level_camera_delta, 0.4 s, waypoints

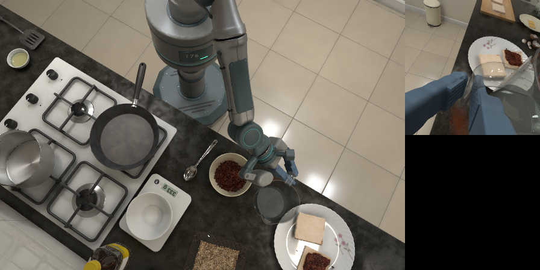R 275 915 117, 64 64 -42, -54 -1 -84, 9. Camera 1068, 0 96 27, 100 0 0

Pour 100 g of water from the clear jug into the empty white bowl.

R473480486500515500491
